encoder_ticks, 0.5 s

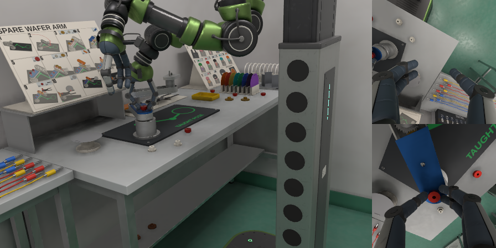R joints -61 16 77 -15 -57 -156, 371 247 112, -1 -1 -100, -76 -66 2, 22, tips 0 -20 145, 12 18 147, -12 20 147. L joints 40 -14 131 -38 -99 -121, 263 459 230, 0 0 -100, -36 93 0, 62, tips 0 40 146, 12 -39 146, -12 -39 147. Torso joints 816. Base. Camera -429 1112 403, 56 -77 -30, -82 -57 -6
1358,2234,2924,1877,1401,270,22,0,-20,145,12,18,147,-12,20,147,2498,1889,3541,1613,916,671,62,0,40,146,12,-39,146,-12,-39,147,816,0,0,2048

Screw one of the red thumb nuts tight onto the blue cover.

1372,2225,2937,1966,1432,126,19,0,-17,144,12,17,147,-12,20,147,2498,1889,3541,1613,916,671,63,0,40,146,12,-39,146,-12,-39,147,816,0,0,2048
